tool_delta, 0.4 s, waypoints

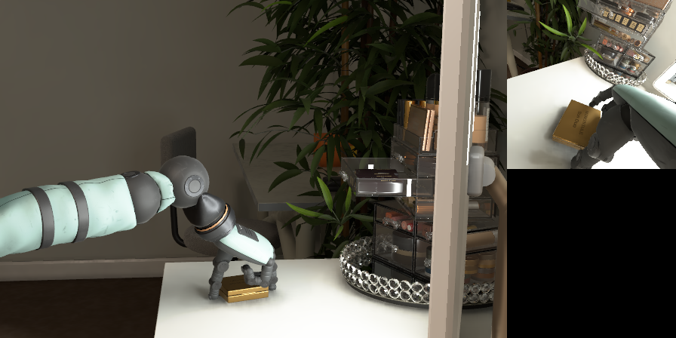R -14 379 1046, -8 97 23, 96 1 28, 61, tips 15 -5 124, 25 98 126, 5 43 73, -11 40 65, -27 39 58. Camera 1144, 0 17 99, 100 0 0

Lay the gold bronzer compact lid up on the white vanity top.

R503499485500500500501t500500500i500500500m500500500r500500501l500500500
